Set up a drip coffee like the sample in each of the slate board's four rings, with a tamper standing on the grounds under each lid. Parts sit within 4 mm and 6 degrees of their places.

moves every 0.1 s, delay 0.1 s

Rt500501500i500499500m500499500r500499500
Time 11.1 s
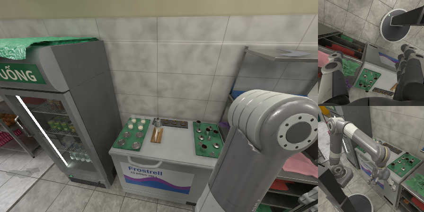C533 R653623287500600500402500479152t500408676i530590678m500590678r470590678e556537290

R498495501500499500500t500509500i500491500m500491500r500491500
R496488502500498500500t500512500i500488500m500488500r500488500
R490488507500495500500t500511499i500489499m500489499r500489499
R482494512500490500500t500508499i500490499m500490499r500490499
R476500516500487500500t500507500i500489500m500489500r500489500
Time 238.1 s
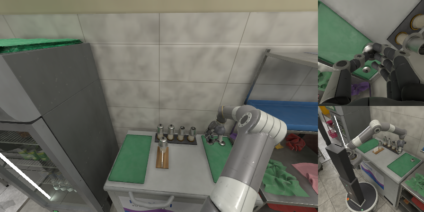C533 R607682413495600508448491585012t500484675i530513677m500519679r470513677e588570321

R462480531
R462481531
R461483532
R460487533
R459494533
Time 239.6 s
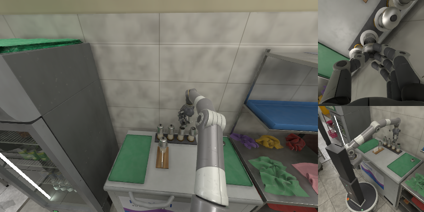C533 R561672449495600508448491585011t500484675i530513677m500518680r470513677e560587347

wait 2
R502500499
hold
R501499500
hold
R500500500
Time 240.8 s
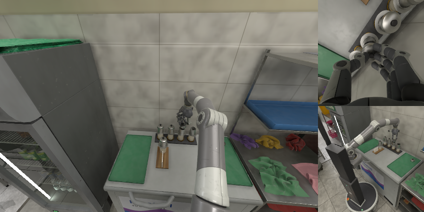C533 R558674447497600508448491585011t500484675i530513677m500518680r470513677e561585345

R500513500
R501508499
R500503499
R499501500
hold
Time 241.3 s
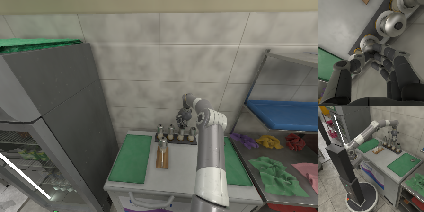C533 R557679447497600508448492585011t500484675i530513677m500518680r470513677e561586346

hold
Rt500502499m500496498
Rt500499500m500499500
Rt500498500i500502500m500501500r500502500
Rt500497500i500503500m500503500r500503500
Rt500496500i500505500m500504500r500505500
Rt500491500i500509500m500508499r500509500
Rt500492501i500508501m500507499r500508501
Ri500507501m500506499r500507501
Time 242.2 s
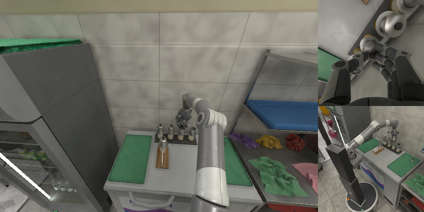C533 R557680447497600508448492585020t500479675i530517677m500522679r470517677e561586346

Rm500500499
R501500500
R499495499m500497499
R496486498m500498500
R487481494
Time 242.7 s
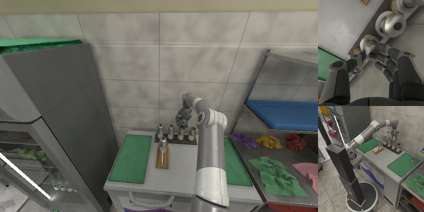C533 R556678446497600508448492585028t500474676i530524678m500525678r470524678e560585345

R475482488499500500500
R463486482498500499500
R456489479498500499500
R453490478498500500500
R452491477498500500500
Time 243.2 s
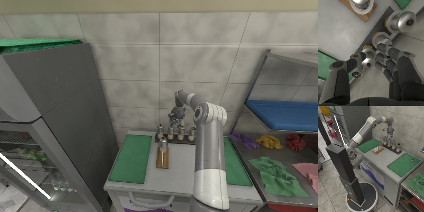C533 R539670438498600506448494585028t500474676i530524678m500525678r470524678e554574340

R452492477498500499500
R451492477498500499500e482486492
R452492478498500500500
R453493478497500500500
R453495477
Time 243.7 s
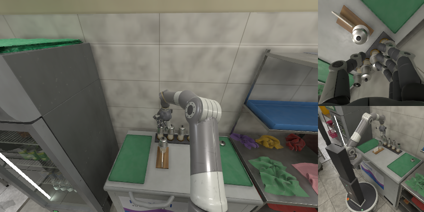C533 R512666425499600503448497585028t500474676i530524678m500525678r470524678e544565335

R451496477498500499500
R458496480
R469497485498500500500
R482498491
hold
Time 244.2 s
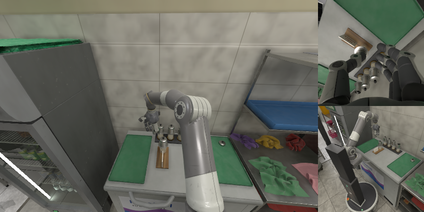C533 R490664414500600500448500585028t500474676i530524678m500525678r470524678e534561332

R499500499
R500500500
hold
B497500496
B489500486
B478501471
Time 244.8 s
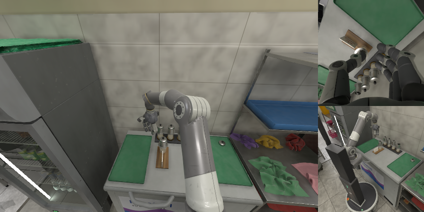C533 R489664413500600499448500585028t500474676i530524678m500525678r470524678e533561331

R503498498 B466501457
B457502447
R501499499 B451503437
B446503432
R501500500 B444504431
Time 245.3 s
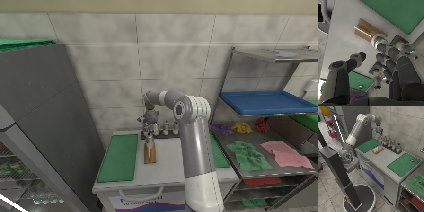C533 R490663414500600499448500585028t500474676i530524678m500525678r470524678e533561331

B445504431
B448503437
B454502446
B463502454
B473501465
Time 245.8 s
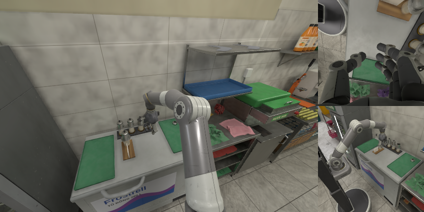C533 R490663414499600500448500585028t500474676i530524678m500525678r470524678e533561332

R499501501 B484501481
B497500493
R496501501 B510500493
B523500485
B536500475
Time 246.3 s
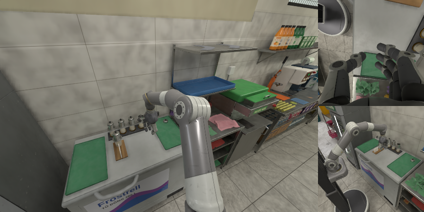C533 R489663414500600500448500585028t500474676i530524678m500525678r470524678e533561332

R503501502 B546499467
B554498461
B559498459
B561498459
B559498459
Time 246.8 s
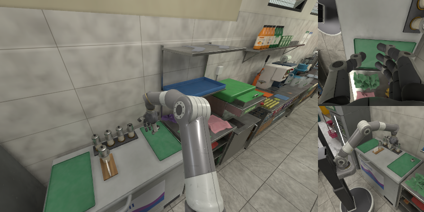C533 R490663414500600500448500586028t500474676i530524678m500525678r470524678e533561331

B555498462
B549498467
B539499474
B527499483
R498498497 B514500491
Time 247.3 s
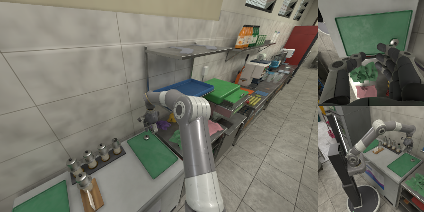C533 R490664413500600499448501586028t500474676i530524678m500525678r470524678e533561330

hold
hold
hold
hold
hold
